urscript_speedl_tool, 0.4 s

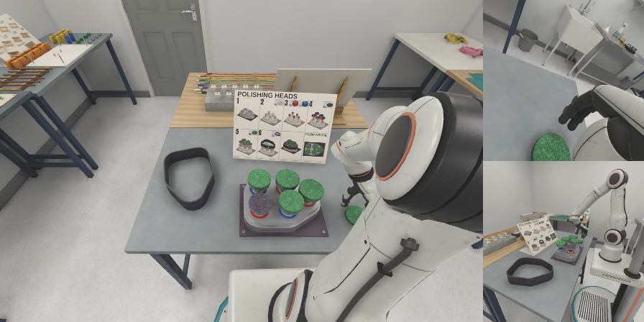R 428 660 357, -1 100 0, 89 0 -45, 94, tips 21 9 177, 34 124 178, 9 124 178, -14 57 94, -30 55 85. Base. Camera 713, 0 75 66, 100 0 0

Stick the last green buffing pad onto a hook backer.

speedl(in_tool([-0.014, -0.001, 0.069, 0.00, 0.00, 0.00]), a=5)
rq_move(79)
set_thumb([0.000, 0.000, 0.000])
set_index([0.000, 0.000, 0.000])
set_middle([0.000, 0.000, 0.000])
set_ring([0.000, 0.000, 0.000])
set_little([0.000, 0.000, 0.000])
set_base([0.000, 0.000, 0.000])
